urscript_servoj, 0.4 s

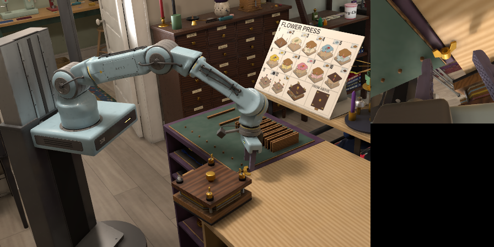R joints -2 70 -1 52 -25 74 -49, 729 4 46, -10 -9 -99, 54 -84 2, 52. Torso joints 569. Base. Camera 1143 -1207 788, -42 80 -42, 90 42 -10
servoj([-0.0344, 1.2297, -0.0111, 0.9144, -0.4433, 1.2960, -0.8630])
rq_move(72)
set_torso([0.569])
set_base([0.000, 0.000, 0.0000])

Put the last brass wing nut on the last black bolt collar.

servoj([-0.0208, 1.2742, -0.0061, 0.8960, -0.4395, 1.2739, -0.8715])
